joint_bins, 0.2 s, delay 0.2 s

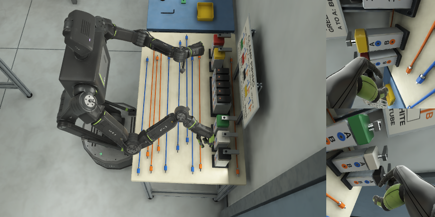R joints 43 23 -27 91 -11 -83 6, 629 -325 172, 17 -63 -76, 98 4 18, 13, tips 15 27 125, 15 67 125, 6 44 75, -10 40 66, -22 39 60. L joints 40 23 -40 89 -20 -91 8, 590 311 113, 3 79 -61, -100 1 -3, 14, tips 15 -26 125, 15 -66 125, 6 -44 75, -10 -40 66, -21 -39 59. Torso joints 452. Base. Camera 449 -786 1607, -3 42 -91, 100 4 -1

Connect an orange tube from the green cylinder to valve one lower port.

117 127 135 126 115 130 118 35 128 128 128 128 128 128 128 128 128 128 128 128 128 128 128 128 128 128 128 128 128 128 35 128 128 128 128 128 128 128 128 128 128 128 128 128 128 128 128 128 128 128
